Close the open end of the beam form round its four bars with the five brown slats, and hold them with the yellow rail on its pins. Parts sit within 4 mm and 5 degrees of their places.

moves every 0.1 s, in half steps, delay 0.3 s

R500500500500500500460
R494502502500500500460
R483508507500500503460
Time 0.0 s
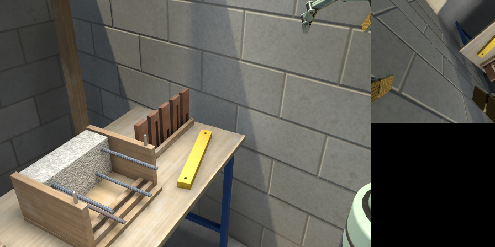C531 R613578523497581559400500495176e623436381

R462516515500500506460
R441526521497498508460
R421534525494500511460
R409540530494502514460
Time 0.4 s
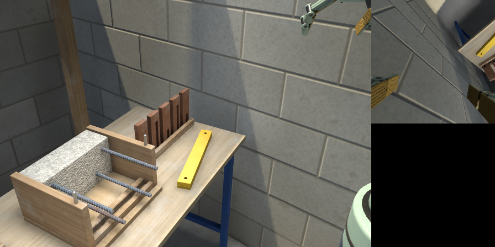C531 R611579524496581559400499495151e623436383

R402542528492502515460
R398542529491506516460
R396544528489508518464
R396544528489508518500
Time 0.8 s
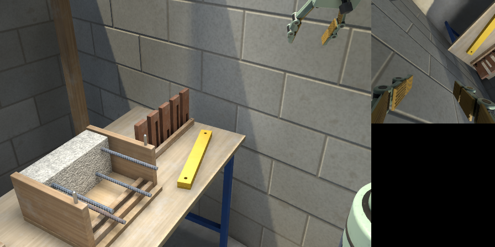C531 R594587531491583555400491497093e621436397

R398544527490510519500
R396544528490512519500
R398544527492512518500
R399542528492512518500
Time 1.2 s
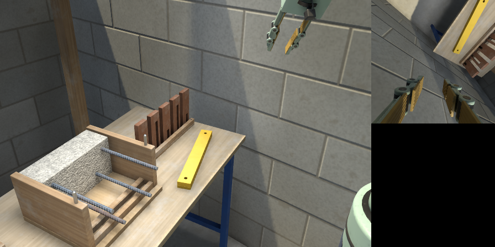C531 R577594537487586550402482505050e614438416

R398540527493512517500
R398542527493512517500
R398542527493512517500
R402540528493514517500
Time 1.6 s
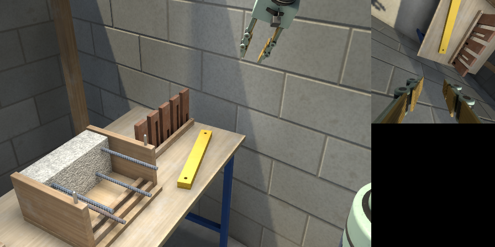C531 R554605545481587545406471518050e604443433

R399540528494512514500
R399542528495510512500
R401542527495510512500
R403540527497508511500
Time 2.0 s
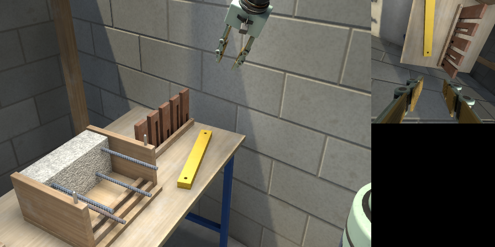C531 R533614552478588542412463530050e592449447

R408536526498504510500
R416534523499502508500
R432530520501502507500
R444524515501500507500
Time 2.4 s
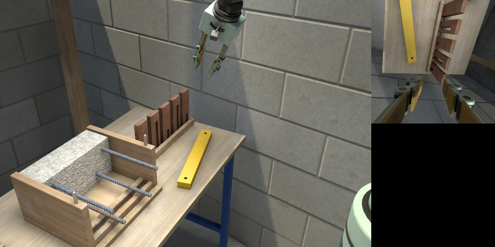C531 R513623558475589539417460538050e578458459

R460516512
R474508507
R484504500
hold
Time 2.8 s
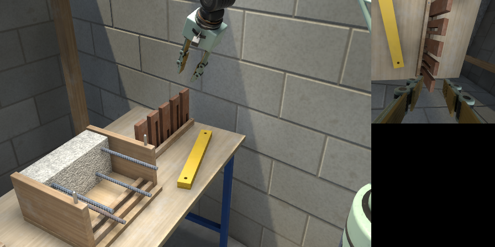C531 R500628562473588539418458540050e568465466

hold
hold
R494508505
R489518512497500500500
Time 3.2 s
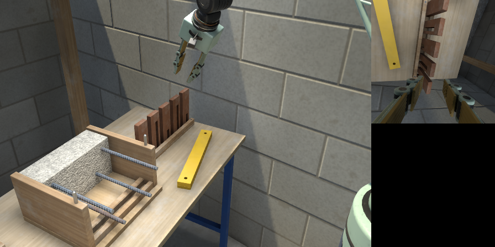C531 R497630563472588539419457539050e566466467

R480530520489500494500
R476538524481500488500
R473546524477500483500
R476546524476500482500
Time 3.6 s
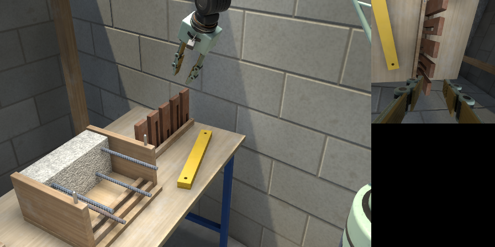C531 R495632565473589538419458540050e565468469

R479544521476500482500
R480546520476500482500
R482550519476500482500
R485554516477500483500
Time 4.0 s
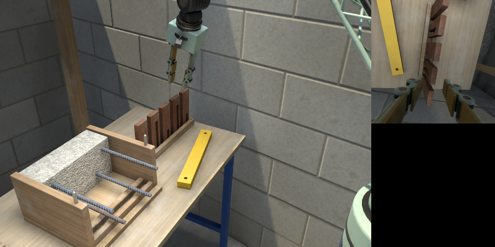C531 R490642570485597520414477546050e556480480

R490554509485500489500
R496552504493500495500
R500542500
R501536501501500501460
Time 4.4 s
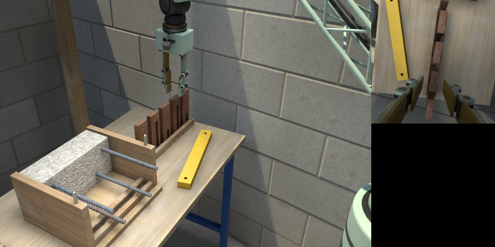C531 R486653574499600502412498548050e546498494

R500524500501500501460
R500516500501500501460
hold
R500500500
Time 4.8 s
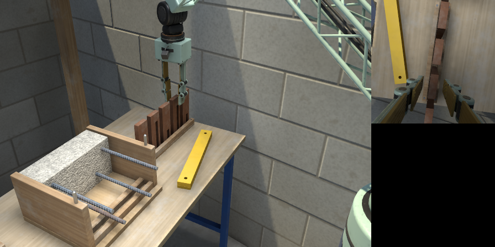C531 R486662574500600500412501548050e542506498

hold
hold
R500500500500500500462
hold
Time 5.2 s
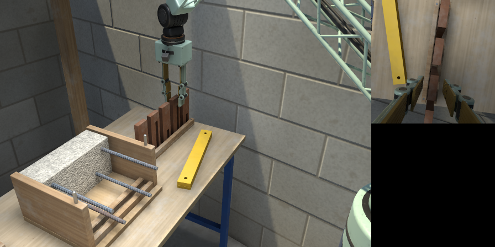C531 R486663574500600500412500548045e542507499

hold
R500488500
R500472500
R500454500
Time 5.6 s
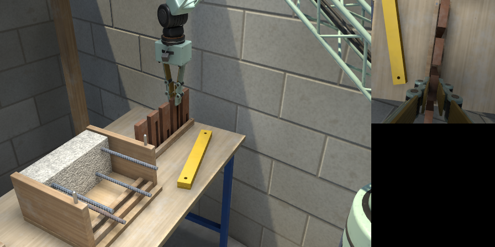C531 R486663574500600500412500548017e542507499

R500442500499502499500
R500426500499506499500
R500412500500514500500
R500400500500528500500
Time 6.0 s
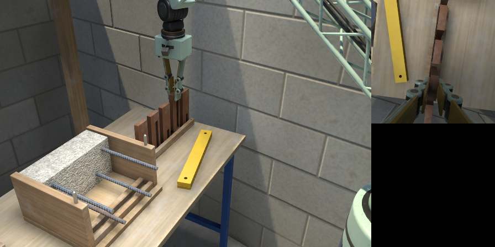C531 R486656574500600500412500548017e543504497

R500396500497542500500
R499400496497554500500
R498404491499564499500
R494408481499570499500
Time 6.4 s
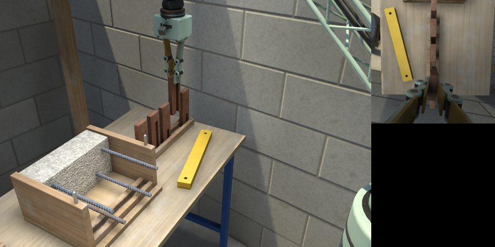C531 R486636574500600501422499562017e547495492

R492414470499570499500
R490422455499570499500
R485430444499570499500
R481446431497570500500
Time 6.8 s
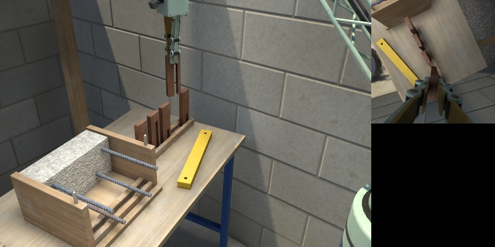C531 R485615571500600500461499592017e551486485

R479460422497570500500
R478476415497570500500
R477486414497570500500
R475496412497570500500
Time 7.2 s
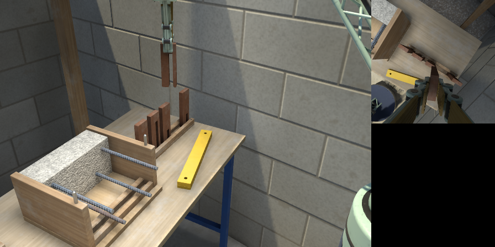C531 R482602560500600501507499600017e553477474

R477498411497568500500
R477500414497568500500
R478500415496568501500
R478500415496566501500
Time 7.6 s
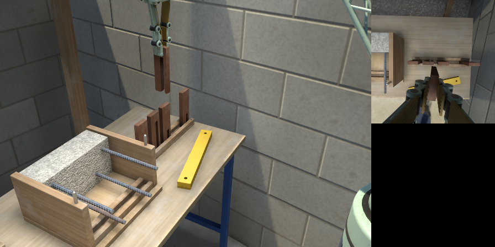C531 R476598539500600501563499577017e554469462

R478500415497566500500
R478500415497566500500
R478502415497568500500
R478506415496566501500
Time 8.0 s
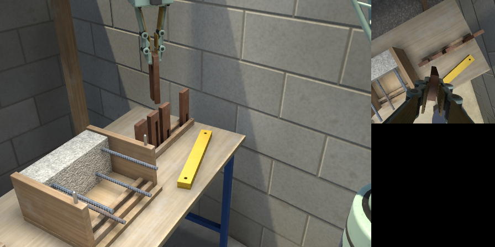C531 R471599520500600501593500536017e553464451

R475508412496564501500
R476516409497558500500
R476522406497548500500
R479530417499534501500
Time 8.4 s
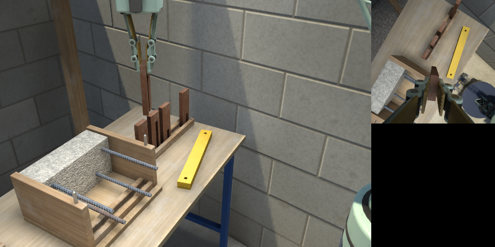C531 R466600501500600501599500485017e553461441

R483538432499520501500
R487542452496510501500
R492542473496504501500
R499534490
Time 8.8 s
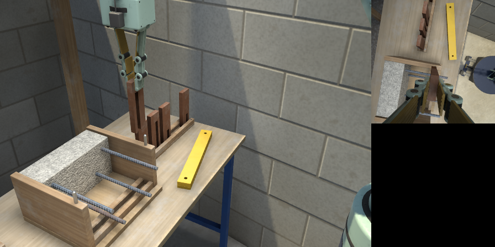C531 R462605481500600502589500454017e550459432

R500524497
R500512500
hold
hold
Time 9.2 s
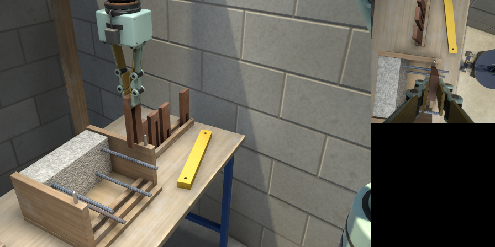C531 R460614476500600500588500452017e546461431

R503508503
R504520507
R504528507
R505530506
R502538506
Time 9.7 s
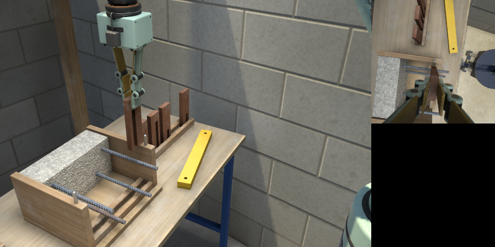C531 R460615476500600500588500452017e545462432

R502544506
R501544504
R501540501
R501544499
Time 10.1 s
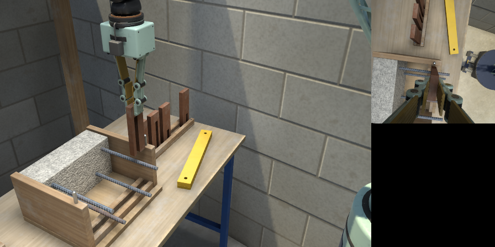C531 R461622478500600500588500452017e542464434

R500550500
R500560500
R500572500
R500574500
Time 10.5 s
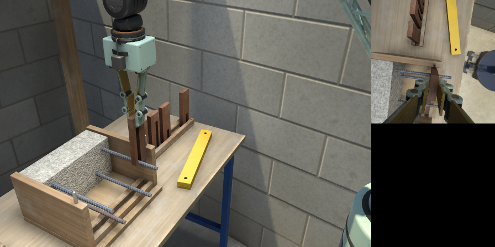C531 R461633478500600499588500452017e538468437

R500564500
R500550500
R500540500
R501534499
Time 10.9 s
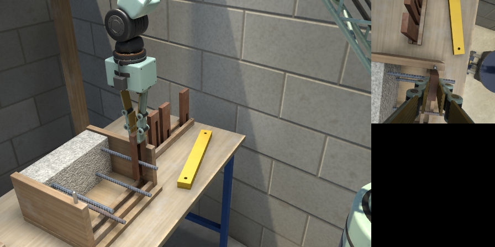C531 R461648478501600499588499452017e530475441

R501530499
R500524500
R500514500
R500506500
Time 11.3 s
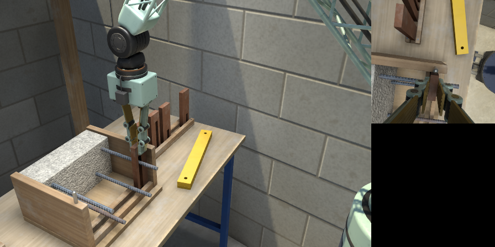C531 R461657478500600500588500452017e525480444

hold
hold
R500500500
hold
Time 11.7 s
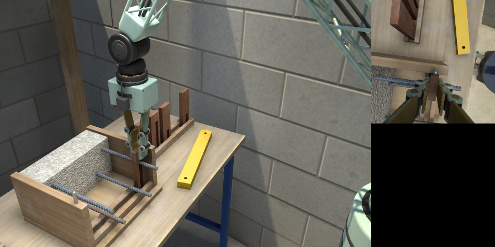C531 R461661478500600500588500452017e523481445

hold
hold
R500500500500500500510
hold
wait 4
